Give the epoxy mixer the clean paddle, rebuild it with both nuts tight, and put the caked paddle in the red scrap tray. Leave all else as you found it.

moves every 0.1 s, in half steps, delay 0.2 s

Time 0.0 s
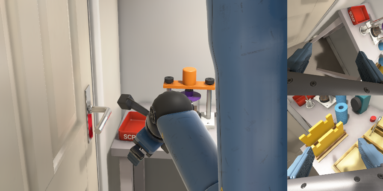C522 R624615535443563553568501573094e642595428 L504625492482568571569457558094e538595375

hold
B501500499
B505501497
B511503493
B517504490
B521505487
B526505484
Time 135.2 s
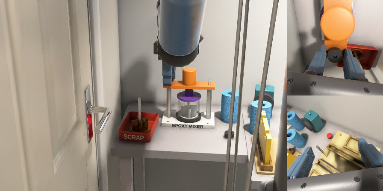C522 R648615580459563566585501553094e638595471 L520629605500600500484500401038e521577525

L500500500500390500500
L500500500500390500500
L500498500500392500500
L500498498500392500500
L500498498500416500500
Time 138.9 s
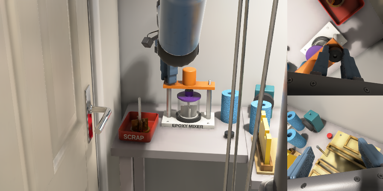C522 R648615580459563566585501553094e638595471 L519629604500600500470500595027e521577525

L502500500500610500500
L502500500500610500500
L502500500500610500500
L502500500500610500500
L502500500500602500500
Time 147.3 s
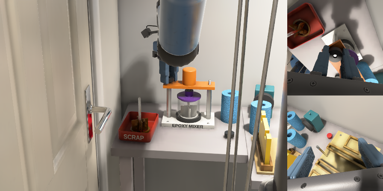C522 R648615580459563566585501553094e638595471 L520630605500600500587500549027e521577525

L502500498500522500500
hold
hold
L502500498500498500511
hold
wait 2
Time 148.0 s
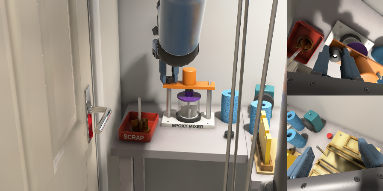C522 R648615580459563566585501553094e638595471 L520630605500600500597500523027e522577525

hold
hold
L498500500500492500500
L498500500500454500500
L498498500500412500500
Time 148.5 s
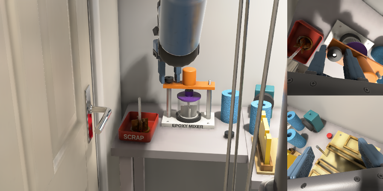C522 R649615580459563566585501552094e638595471 L520630604500600500597500525038e522577525

L500498500500394500500
L500500500500390500500
L500500500500390500500
L500498500500392500500
L500498500500392500500
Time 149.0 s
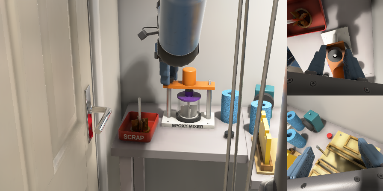C522 R648615580459563566585501553094e638595471 L520630605500600500536500593038e521577525

L500500500500390500500
L500500500500390500500
L500500498500390500500
L500500498500390500500
L500500500500392500500
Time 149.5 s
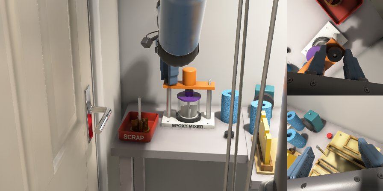C522 R648615580459563566585501553094e638595471 L520630605500600500437500578038e521577525

L500498500500390500500
L500498500500390500500
L500500500500390500500
L500500500500390500500
L500500500500390500500
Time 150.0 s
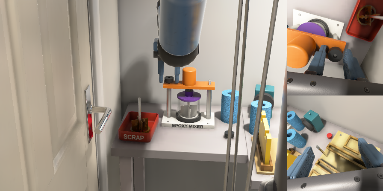C522 R648615580459563566585501553094e638595471 L520630605500600500401500484038e521577525

L500500498500392500500
L500498498500392500500
L500498500500390500500
L500500500502390500500
L500500500502390500500
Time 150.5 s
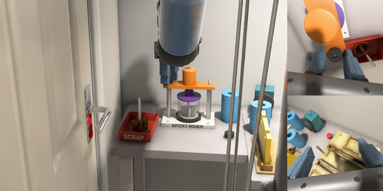C522 R648615580459563566585501553094e638595471 L520630605500600500464500407038e522577525

L500500500500390498500
L500498500500392498500
L500498498500390500500
L500500498500390500500
L500500500500390500500
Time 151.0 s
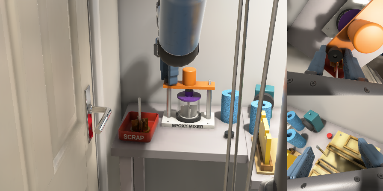C522 R648615580459563566585501553094e638595471 L520630605500600500563500422038e521577525

L500500500500398500500
L500498500500438500500
L500500500500478500500
hold
hold
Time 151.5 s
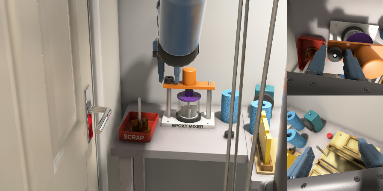C522 R648615580459563566585501553094e638595471 L520630605500600500598500481038e521577525

L500498500500502500462
hold
L500500498500500500500
L500500498
hold
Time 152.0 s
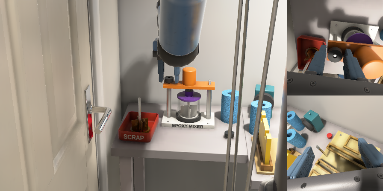C522 R648615580459563566585501553094e638595471 L520630605500600500598500481034e521577525

hold
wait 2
L500498500500546500500
L500498500500594500500
L500498500500608500500
L500498500500608500500
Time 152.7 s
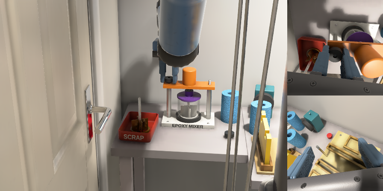C522 R648615580459563566585501553094e638595471 L520630604500600500591500458027e521577525

L500498500500610500500
L500498500500610500500
L500498500500610500500
L500498500500610500500
L500498500500610500500
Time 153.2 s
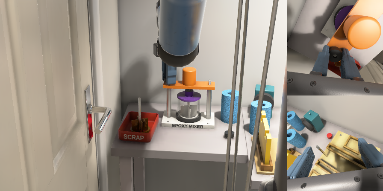C522 R648615580459563566585501553094e638595471 L520630604500600500509500400027e521577525

L500498500500610500500
L500498500500610500500
L500498500500610500500
L500496500500610500500
L500496500500610500500
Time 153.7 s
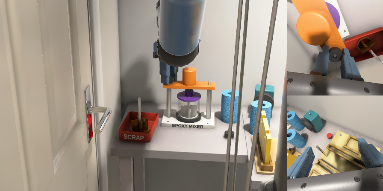C522 R648615580459563566585501553094e638595471 L520630605500600500418500442027e521577525

L500496500502610500500
L500496500502608500500
L500496500500610500500
L500496500500610500500
L500496500500610500500
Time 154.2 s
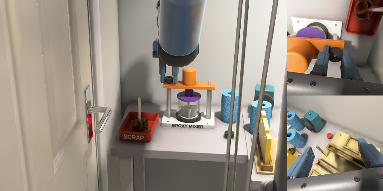C522 R648615580459563566585501553094e638595471 L520630605500600500409500542027e521577525

L500496500500610500500
L500496500500610500500
L500496500500610500500
L500496500500610500500
L500496500500610500500
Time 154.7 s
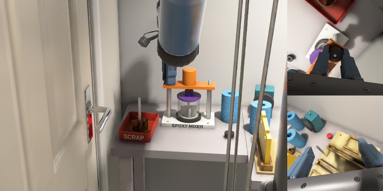C522 R648615580459563566585501553094e638595471 L520630604500600500491500600027e521577525

L500496500500610500500
L500496500500610500500
L500494500500610500500
L500494500500602500500
L500496500502564500500
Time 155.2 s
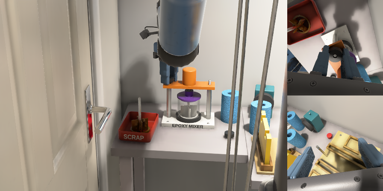C522 R648615580459563566585501553094e638595471 L520630605500600500581500558027e521577525

L502496498502526500500
hold
hold
L502496498498504500514
hold
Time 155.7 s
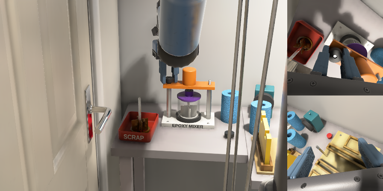C522 R648615580459563566585501553094e638595471 L520630605500600501597500525027e521577525

L502496498500504500500
hold
L500496498
L498478498500498500500
L498458500500490500500
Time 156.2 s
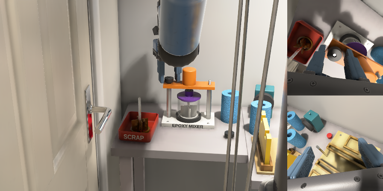C522 R649615580459563566585501552094e638595471 L520629605500600500597500523041e522577525

L500442500500460500500
L500430498500430500500
L500424500504418498500
L500424502508414497500
L500428504518412495500
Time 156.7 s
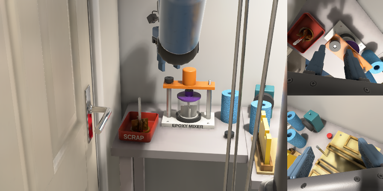C522 R648615580459563566585501553094e638595471 L520615605500600501582499557041e521576527

L502434504525414492500
L508448499525414488500
L514464495519414484500
L519484490513416481500
L525500486506416479500
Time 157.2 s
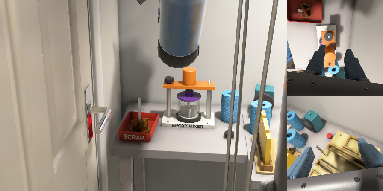C522 R648615580459563566585501553094e638595471 L521598605500598520513480597041e522579523

L530520480498416478500
L534534475492416479500
L538546471488416481500
L540554467484414481500
L541556465481414485500
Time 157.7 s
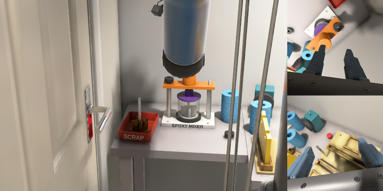C522 R648615580459563566585501553094e638595471 L529601600501598521436484575041e526583517

L541556467479414490500
L541556467479414494500
L541556465482412497500
L541554467488412499500
L542554471496414498500
